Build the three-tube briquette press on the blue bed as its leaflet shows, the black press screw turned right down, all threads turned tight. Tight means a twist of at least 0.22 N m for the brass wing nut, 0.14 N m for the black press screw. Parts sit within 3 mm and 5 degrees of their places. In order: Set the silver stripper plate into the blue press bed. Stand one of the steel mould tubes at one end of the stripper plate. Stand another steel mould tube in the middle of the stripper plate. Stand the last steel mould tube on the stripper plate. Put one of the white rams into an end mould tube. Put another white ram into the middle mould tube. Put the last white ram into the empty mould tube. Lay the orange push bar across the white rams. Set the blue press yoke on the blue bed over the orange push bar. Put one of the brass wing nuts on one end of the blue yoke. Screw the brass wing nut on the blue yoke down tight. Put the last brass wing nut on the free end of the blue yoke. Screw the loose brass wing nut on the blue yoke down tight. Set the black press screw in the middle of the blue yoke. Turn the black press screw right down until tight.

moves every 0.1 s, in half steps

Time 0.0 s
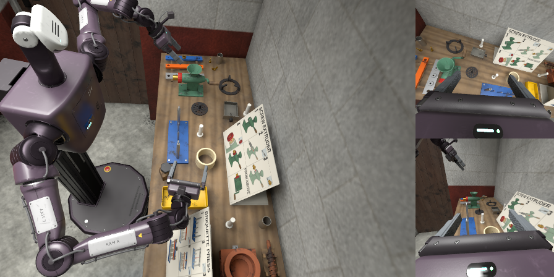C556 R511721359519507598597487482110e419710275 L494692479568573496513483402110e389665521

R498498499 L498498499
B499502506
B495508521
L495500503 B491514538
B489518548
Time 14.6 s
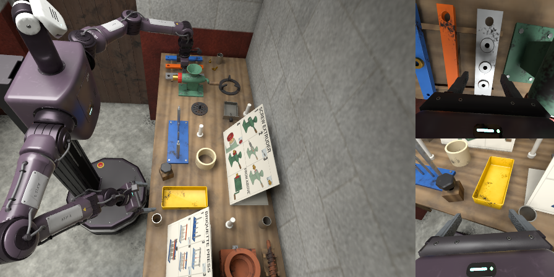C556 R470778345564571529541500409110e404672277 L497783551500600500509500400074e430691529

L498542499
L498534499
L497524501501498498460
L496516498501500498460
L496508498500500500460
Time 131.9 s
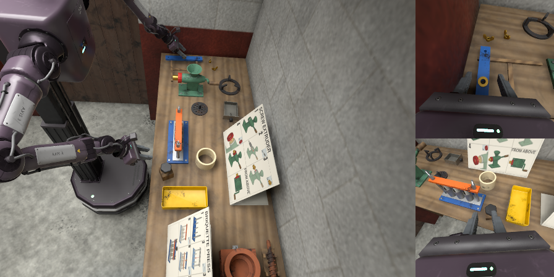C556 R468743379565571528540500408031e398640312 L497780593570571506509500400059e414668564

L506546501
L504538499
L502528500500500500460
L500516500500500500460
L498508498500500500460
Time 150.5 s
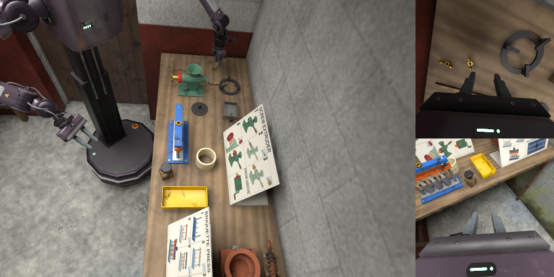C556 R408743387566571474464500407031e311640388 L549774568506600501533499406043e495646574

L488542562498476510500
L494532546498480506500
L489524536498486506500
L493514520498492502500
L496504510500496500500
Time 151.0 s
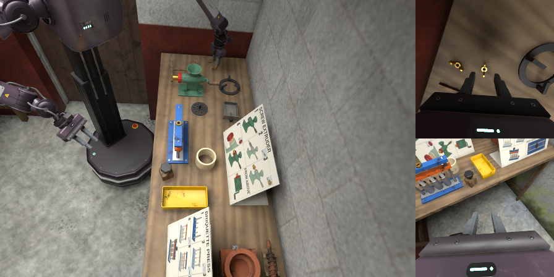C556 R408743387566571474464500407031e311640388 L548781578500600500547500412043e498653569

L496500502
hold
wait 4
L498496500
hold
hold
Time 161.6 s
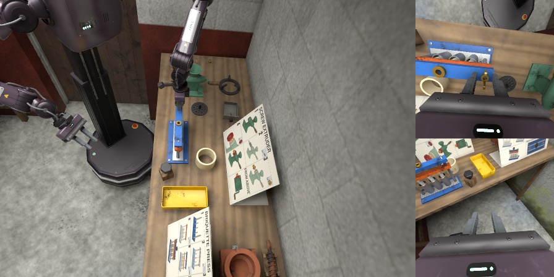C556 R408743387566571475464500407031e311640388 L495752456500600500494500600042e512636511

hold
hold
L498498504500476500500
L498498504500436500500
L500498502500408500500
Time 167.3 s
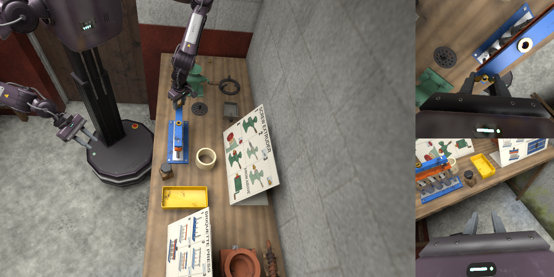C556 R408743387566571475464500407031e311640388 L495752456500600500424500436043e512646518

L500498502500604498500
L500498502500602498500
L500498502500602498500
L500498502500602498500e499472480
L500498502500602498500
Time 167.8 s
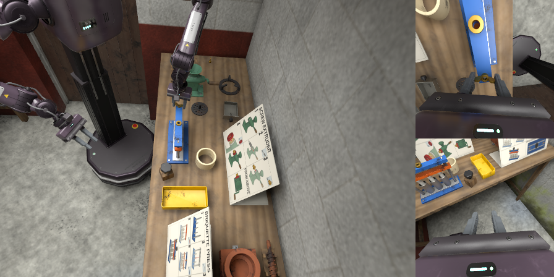C556 R408743387566571475464500407031e311640388 L495752456500600500404500529043e512640514

Re500500500 L500498502500602498500e498494492
L500498502500602498500
L500498502500602500500
L500498502500602500500
L500498502500594500500
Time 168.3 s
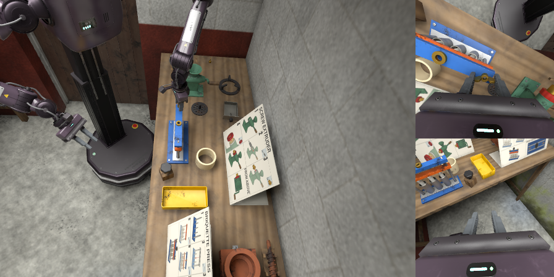C556 R408743387566571475464500407031e311640388 L495752456500600500472500596043e512636511

L500498502500558500500
hold
hold
L500498502498500500500
hold
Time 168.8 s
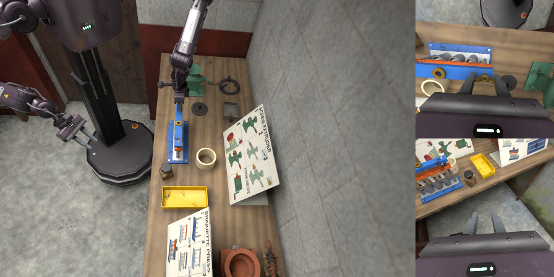C556 R408743387566571475464500407031e311640388 L495752456500600500497500600043e511635510

hold
L500498502500500500510
L500498502500500500509
hold
hold
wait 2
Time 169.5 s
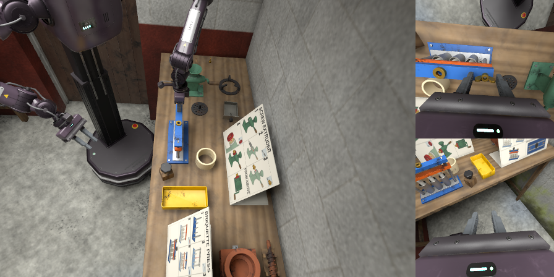C556 R408743387566571475464500407031e311640388 L495752456500600500497500600052e511634510

L498498504500494500500
L498498504500456500500
L500500504500418500500
L500500504498402500500
L500500504498400500500
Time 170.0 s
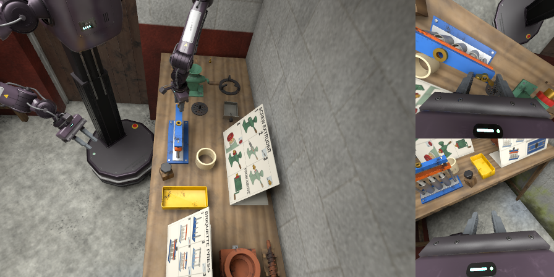C556 R408743387566571475464500407031e311640388 L495752456500600500447500585052e512638513

L500500502500398500500
L500500502500398500500
L498498502500400500500e500520508
L500498502500398500500
L500500502500398500500
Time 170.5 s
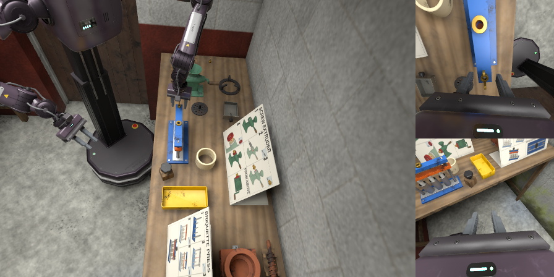C556 R408743387566571475464500407031e311640388 L494752455500600500401500513052e512645517

L500500504500400500500e500516508
L500498502500400498500
L498498502500398500500
L498500502498398500500
L500500504500398500500
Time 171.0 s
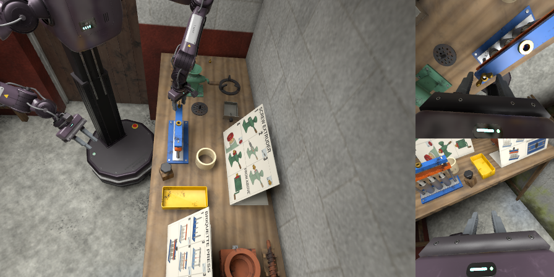C556 R408743387566571475464500407031e311640388 L494752456500600500442500419052e512650520

L500500504500400500500e498514504
L500500502500400500500
L500498502500398500500
L500498502500398500500
L500500502500400500500
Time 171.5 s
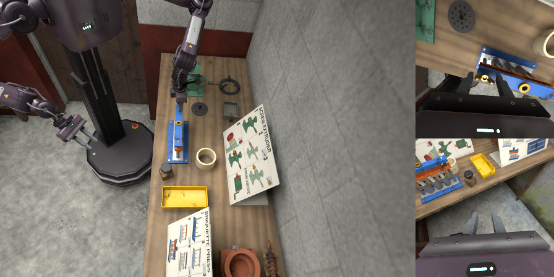C556 R408743387566571475464500407031e311640388 L495752455500600500535500406052e511655522

L500500504500400500500e496514500
L498498504500398500500
L498498502500398500460
L500500502500398500460e498508500
L500500502500406500460e502492494
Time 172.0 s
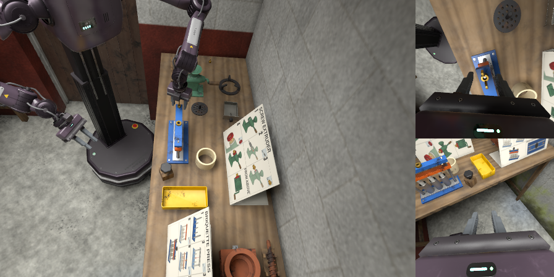C556 R408743387566571475464500407031e311640388 L495752456500600500597500478048e510659523

L498498502500442500460
hold
hold
L500500504500500500491
L500500504500500500491
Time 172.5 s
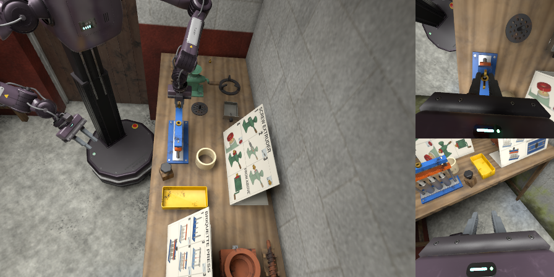C556 R408743387566571475464500407031e311640388 L495752456500600500600500503017e510658523

L500500504500500500492
hold
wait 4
L500500504500544500500
L500500504500588500500
L500500504500602500500
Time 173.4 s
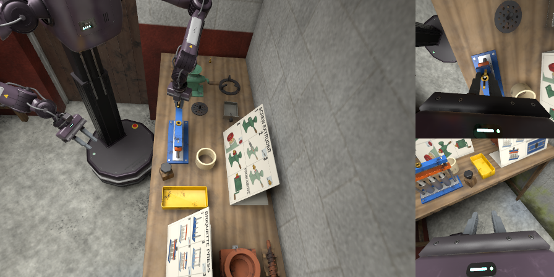C556 R408743387566571475464500407031e311640388 L494752456500600500592500461017e511657522

L500500504500602500500e504480488
L500500504500602500500
L500500502500602500500
L500500502500600500500
L500500502500600500500e502482488
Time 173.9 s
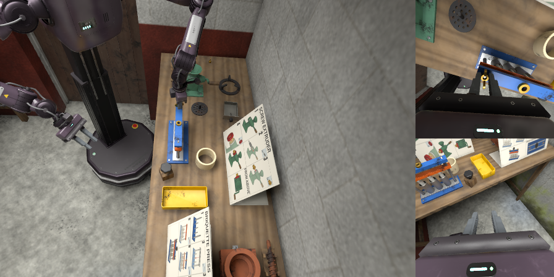C556 R408743387566571475464500407031e311640388 L494752456500600500519500402017e512652521

L500500502500602500500
L500500502500602500500
L500500502500602500500e502478488
L500500502500602500500
L500500502500602500500
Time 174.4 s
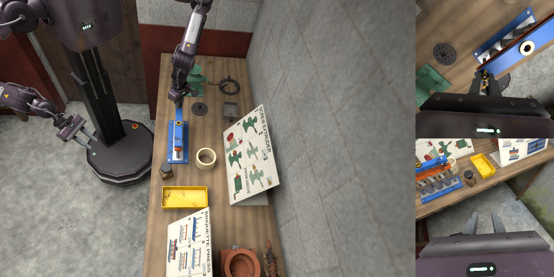C556 R408743387566571475464500407031e311640388 L494752456500600500436500423017e512646518

L500498502500602500500
L500498502500602500500e500478486
L500498502500602500500
L500498502500602498500
L500498502500602500500e497476478
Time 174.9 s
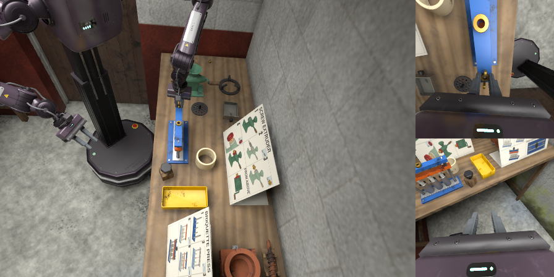C556 R408743387566571475464500407031e311640388 L495752456500600500402500521017e512641515

L498498502500602500500e496484486
Re500502498 L498498502500602500500e498496494
L498498502500600500500e498504500
L498498502500600500500
L498498502500602500500
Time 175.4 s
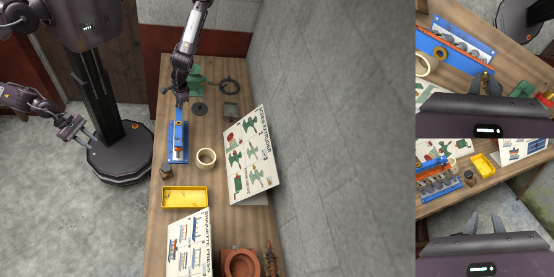C556 R408743387566571475464500407031e311640388 L495752456500600500463500593017e512638513

L498498502500596500500
L498498502500558500500
L498498502500520500500
hold
hold
L498498502500498500535
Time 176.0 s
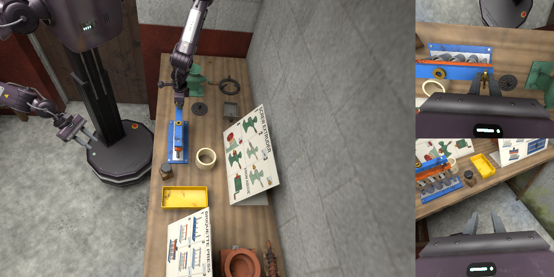C556 R408743387566571475464500407031e311640388 L495752456500600500499500600017e512635511

hold
hold
hold
hold
hold
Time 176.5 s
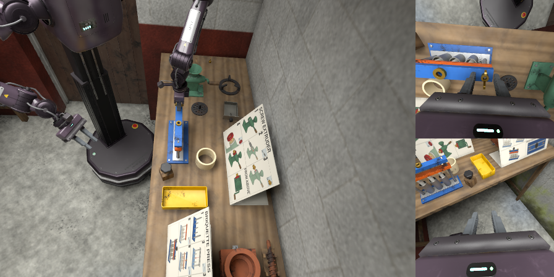C556 R408743387566571475464500407031e311640388 L494752456500600500498500600048e512635511

hold
hold
L500500504500494500500
L500500504500458500500
L500498502500418500500
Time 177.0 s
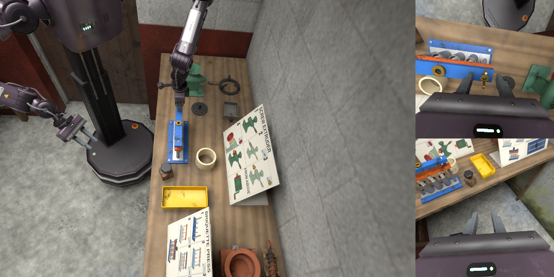C556 R408743387566571475464500407031e311640388 L494752456500600500484500599052e512637511

L500498502500400500500
L500500504498398500500
L500500504498400500500
L500500504500400500500
L500500502500398500500
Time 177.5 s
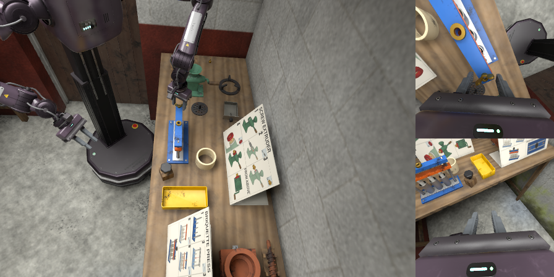C556 R408743387566571475464500407031e311640388 L494752456500600500409500542052e512644516

L500498502500398500500
L500498502500398500500
L500500502500400500500
L498500504500400500500e498514504
L500498504500398500500
